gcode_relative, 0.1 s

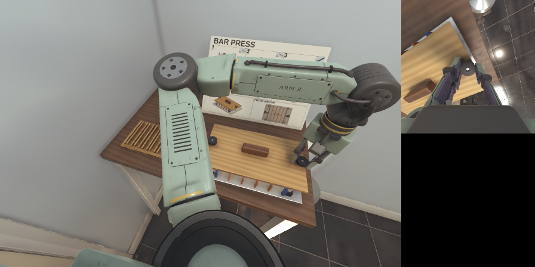R 553 -217 923, 0 0 -100, -53 -85 0, 29. Base. Head 14 50. Camera 231 18 1344, 63 15 -76, 24 -97 0

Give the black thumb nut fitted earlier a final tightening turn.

G91 G1 X0.0 Y0.0 Z0.0 A0.0 B0.0 C-10.2 S19.8
